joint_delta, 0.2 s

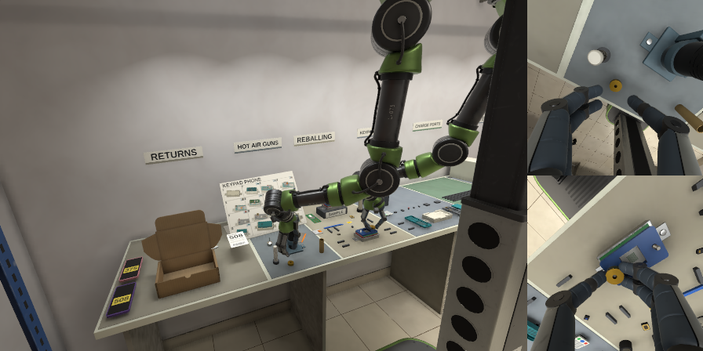R joints -37 11 59 -15 -106 -22, 381 -30 832, 1 0 -100, 51 86 0, 16, tips 0 -19 145, 12 14 146, -12 13 146. L joints 49 -3 80 36 -94 64, 337 420 857, 0 0 -100, 43 -90 0, 34, tips 0 26 146, 12 -25 147, -12 -25 147. Torso joints 830. Base. Camera -428 755 1411, 91 -30 -28, -32 -94 -7

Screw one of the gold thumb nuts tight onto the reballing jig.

R557515479687475770485t500508497i500493497m500491497 L500500500500500500499t500500500i500500500m500500500 B500500500
